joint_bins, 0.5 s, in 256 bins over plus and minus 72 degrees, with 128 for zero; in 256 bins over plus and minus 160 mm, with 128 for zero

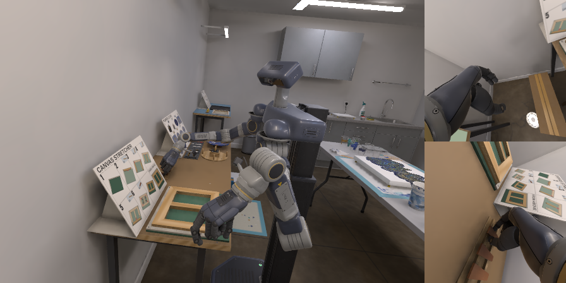R joints 47 62 -83 76 89 -52 -83, 585 -142 22, 46 1 -89, -2 100 0, 5, tips 15 33 124, 15 62 125, 7 44 71, -10 40 63, -21 39 57. L joints 102 55 -32 106 60 -109 -8, 270 553 212, 1 0 -100, -92 -39 -1, 58, tips 15 -10 125, 23 -83 125, 7 -83 125, -10 -40 66, -22 -39 59. Torso joints 580. Base. Camera 274 1039 626, 4 -95 -31, -99 -7 9

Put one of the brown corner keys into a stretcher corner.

133 133 128 138 130 125 134 0 128 128 128 128 128 128 128 128 124 127 129 125 127 129 125 128 128 128 128 128 128 128 155 128 128 128 128 128 128 128 128 128 128 128 128 128 128 128 128 128 128 128
